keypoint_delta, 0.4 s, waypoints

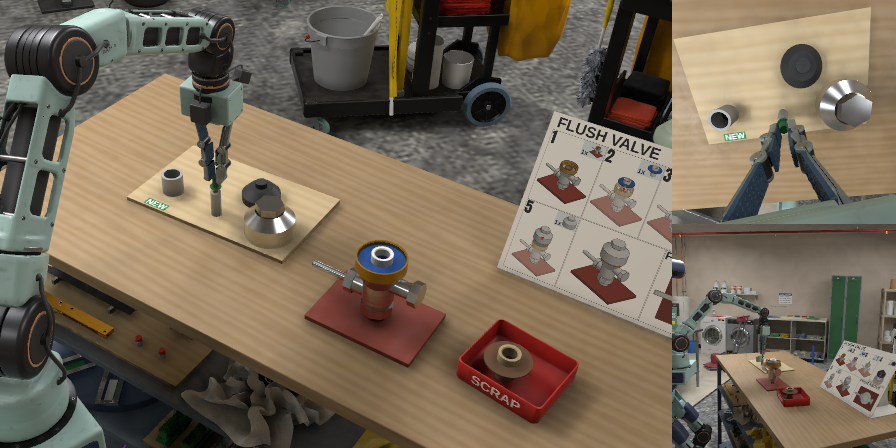R -180 926 1309, 0 100 -1, 93 0 -37, 12. Base. Camera 1038, 3 62 78, 100 -5 0

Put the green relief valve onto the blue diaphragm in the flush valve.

R504444497504499499495499501 B500500500
